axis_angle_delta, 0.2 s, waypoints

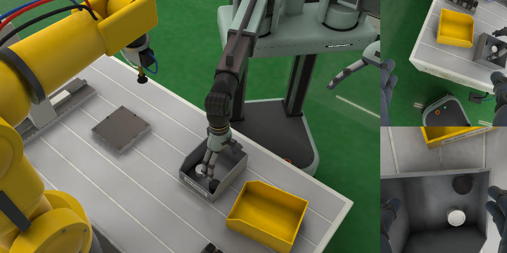R 622 -374 94, 15 5 -99, 69 -72 7, 119, tips 0 -69 146, 12 68 147, -12 68 147. L 626 -16 366, 36 -39 -85, -49 -85 18, 126, tips 0 75 145, 12 -74 147, -12 -74 147. Camera 1273 -483 1087, -63 2 -77, 7 100 -4

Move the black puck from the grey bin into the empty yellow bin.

right position: 0.8 0.3 -5.5; rotation: 0.48 -0.87 -0.07 0.8; gripper: 11.9; thumb: 0.0 -0.1 -0.1; index: 0.0 0.0 0.0; middle: 0.0 0.0 -0.1
left position: -0.1 0.0 0.0
